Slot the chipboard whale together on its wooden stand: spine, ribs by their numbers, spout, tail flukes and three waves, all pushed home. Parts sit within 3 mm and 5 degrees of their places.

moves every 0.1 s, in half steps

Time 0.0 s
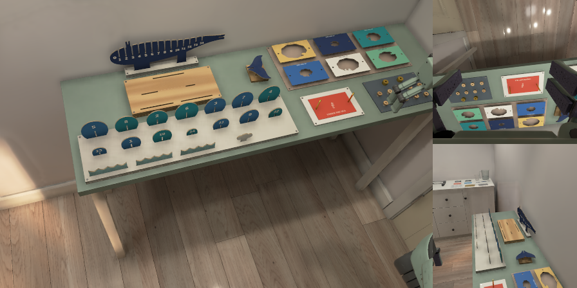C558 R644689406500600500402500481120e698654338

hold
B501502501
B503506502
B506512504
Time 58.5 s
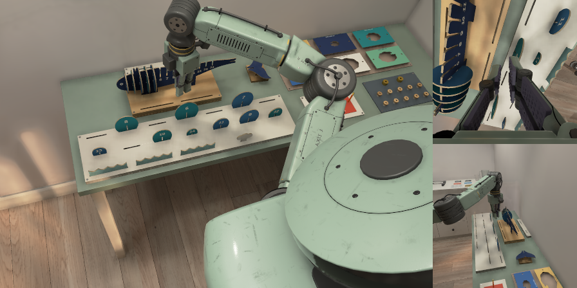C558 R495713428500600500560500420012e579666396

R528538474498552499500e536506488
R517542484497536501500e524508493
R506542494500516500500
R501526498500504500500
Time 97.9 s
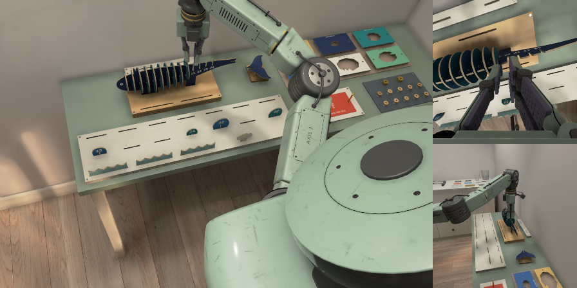C558 R501709452501600500600499504012e571669400

R500522500
R500528500
R499526502
R499520502
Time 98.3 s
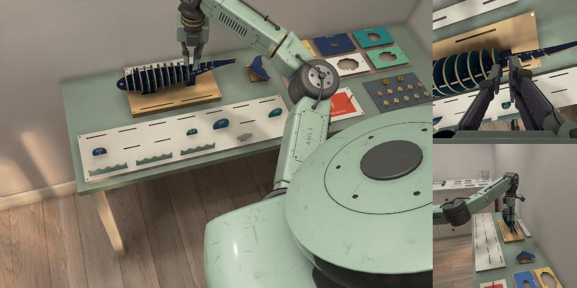C558 R501713452501600500600499504012e571671400

hold
hold
hold
R500494500
R502482496500504500500
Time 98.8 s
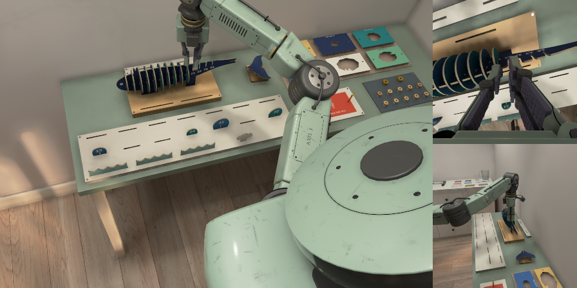C558 R501713452501600500600499504012e571672400

R513472480500522500500e519478490
R526474460500540500500e539474482
R536490447500552500500
R539510439500556500500
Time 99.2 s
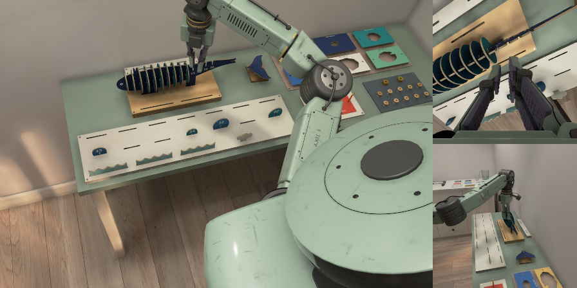C558 R505708445501600501598499478012e579668397

R540522438499558502500
R540526438497558501500e564502471
R538530441497558501500e558496468
R540532442498558499500e556498467
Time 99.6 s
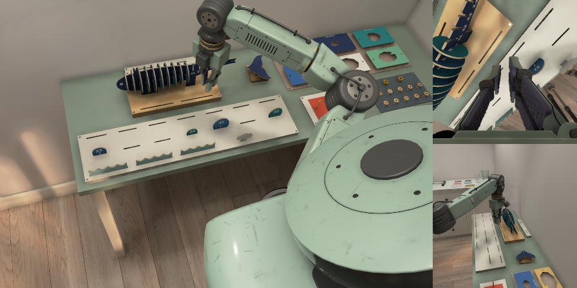C558 R514714432500600501580500440012e593668391

R540534442498558499500e555502466
R538534443499556502500e551502464
R535540444499558502500e549504463
R531542451499554502500e540504467
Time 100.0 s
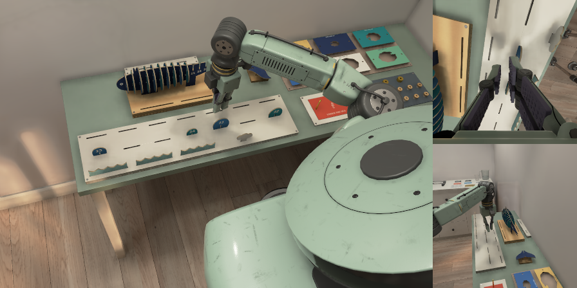C558 R521720421500600501552501415012e604668383

R521546470498536499500
R508544489498516499500
R501528498
hold
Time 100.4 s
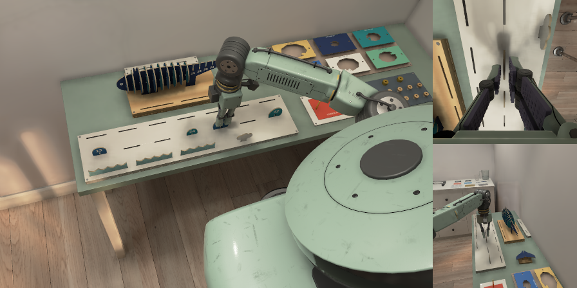C558 R525730416500600500531500405012e608671380

hold
R500500500500500500488
hold
hold
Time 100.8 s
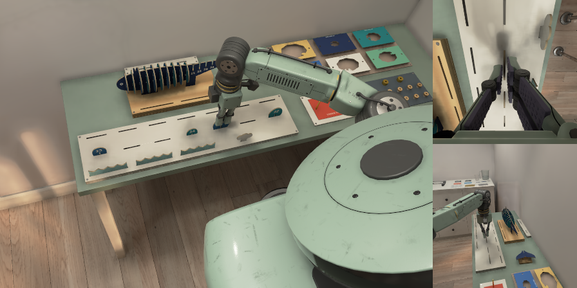C558 R525730416500600500531500405004e608671380

hold
hold
hold
hold
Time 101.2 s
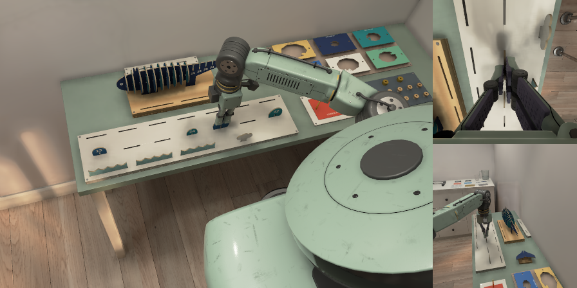C558 R525730416500600500531500405003e608671380

hold
R500496500
R500480500
R499462502500496500500
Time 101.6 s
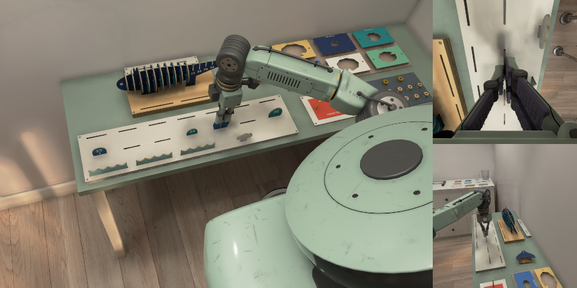C558 R525727416500600500532500405002e608671380

R494450511500484500500e489480503
R486448522500468500500e478478511
R479450534500454500500
R475456543500446500500
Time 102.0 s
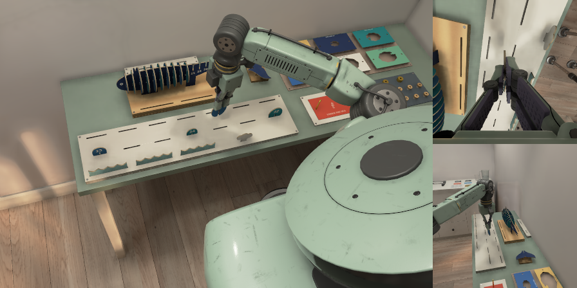C558 R522716421500600500555500417002e604667382

R473462547500444500500
R472462548501442498500e454494530
R473462547501444498500e454490527
R472462548501444498500e452492526
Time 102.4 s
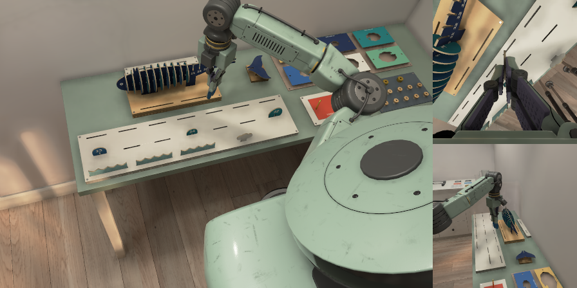C558 R516708431501600499585499447002e594667389

R472464548500444500500e449496527
R471466550502442501500e451494524
R471466550502442501500e447492522
R471468550503442499500e446492521
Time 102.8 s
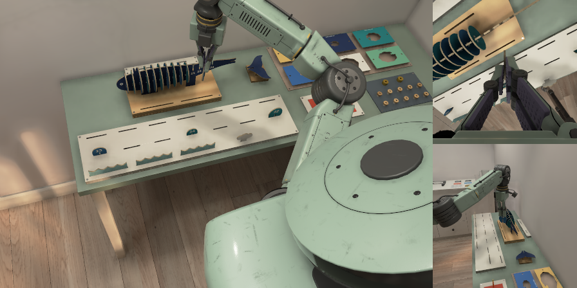C558 R510701441501600499598499481002e583665394

R470474552503442499500e441494521
R469480554502444501500e439496520
R473502547500450500500e450506516
R479520534501460498500
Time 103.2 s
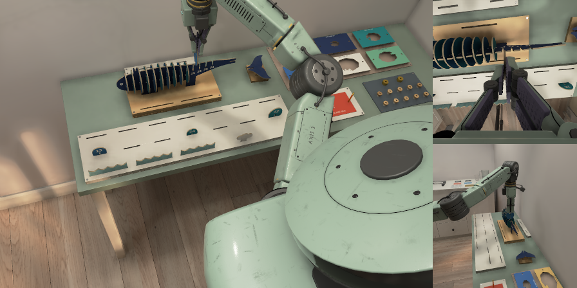C558 R503698452501600499597499525002e571665399

R490520519503476499500
R496506507
hold
hold
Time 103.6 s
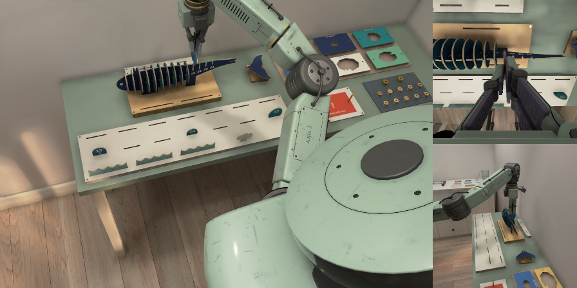C558 R502700454501600501595499531002e569666400

R501506498
R501512498
R501516498
R500522500
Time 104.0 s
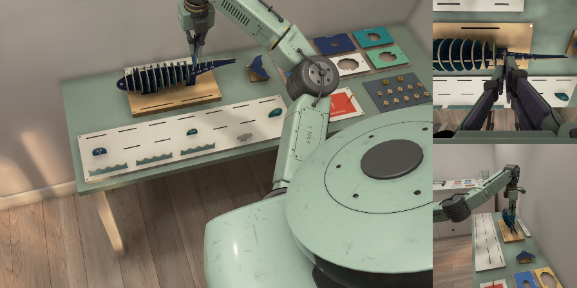C558 R503702454501600501595499531002e570668400

R498528499
R497532501
R500532500
R500528500e507506499
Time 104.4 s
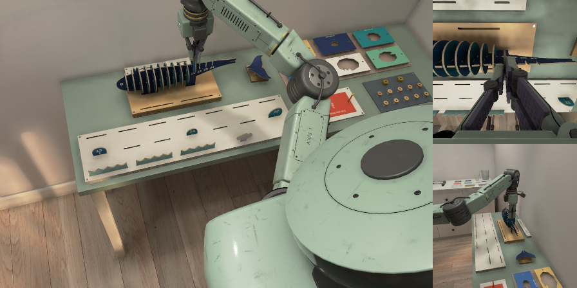C558 R502708454501600501595499531002e571671400

R500526500e507508499
R500526500e503514504
R500518500e504510502
hold
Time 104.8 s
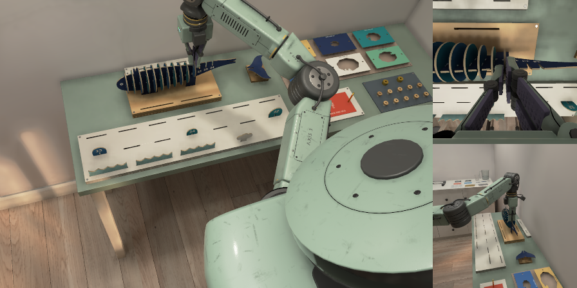C558 R502713454501600501595499531002e572673400

hold
hold
R500502500500500500510
R500502500500500500506
hold
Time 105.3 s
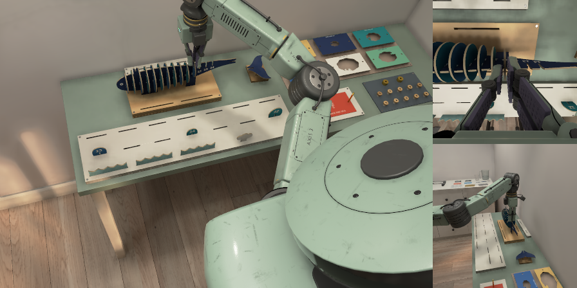C558 R502713454501600501595499531007e572673400

hold
R500488500500508500500
R500472500500524500500
R506470501500534500500
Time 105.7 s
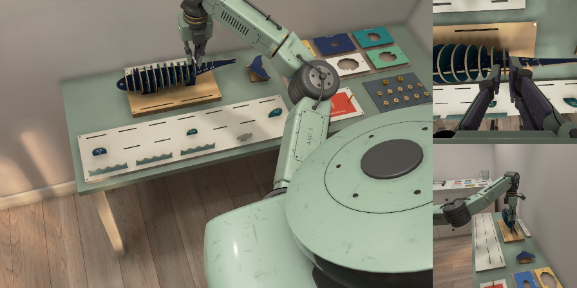C558 R502710454501600501597499524012e571672400

R519486503500538500500
R520504504500530500500
R512512502e511500497
R503516499e505502498
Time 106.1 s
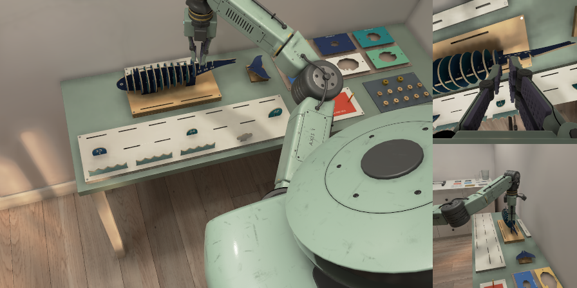C558 R506709454501600500600499504012e573671400

R500522500e504508500
R500526500
R500520500
R500512500
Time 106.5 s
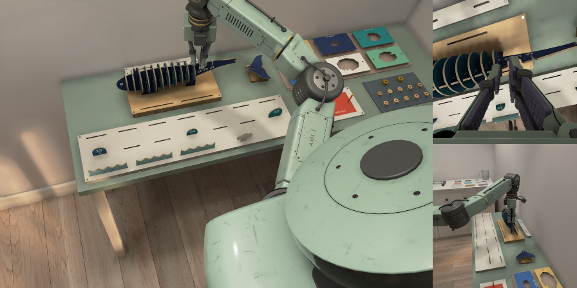C558 R506713454501600501600499504012e574673400

R499508502
hold
hold
hold
R500494500
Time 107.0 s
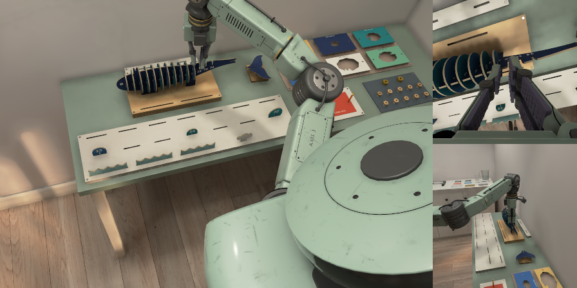C558 R505713454501600501600499504012e574673400

R504480497498504499500
R529462488500520500500e525464484
R558458477500538500500e555446466
R587476465500550500500e583462456
